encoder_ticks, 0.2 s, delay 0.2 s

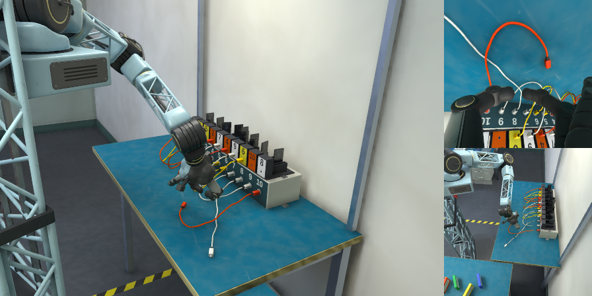R joints -32 107 -48 127 -28 -87 -24, 490 -155 884, 43 13 -89, -4 99 12, 13, tips 0 -19 158, 30 124 157, 0 17 160, -30 123 159. Torso joints 843. Camera -370 -868 1493, 74 56 -37, 61 -79 4
1683,3260,1498,3493,1729,1062,1778,13,0,-19,158,30,124,157,0,17,160,-30,123,159,843

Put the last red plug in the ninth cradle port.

1583,3241,1523,3492,1662,1129,1694,13,0,-19,158,30,125,157,0,17,160,-30,124,157,842
